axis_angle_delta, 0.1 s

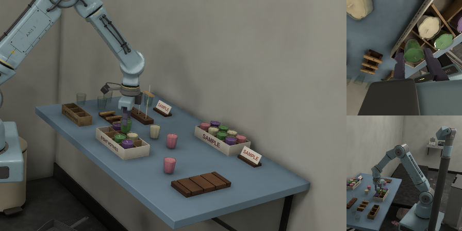R 538 18 86, 0 0 -100, -45 -90 0, 38. Base. Camera 20 -1760 806, 34 87 -35, 94 -32 11

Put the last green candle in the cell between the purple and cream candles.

position: 0.0 0.0 -2.2; rotation: 0.16 -0.51 -0.85 0.1; gripper: 0.0
base: 0.0 0.0 0.0
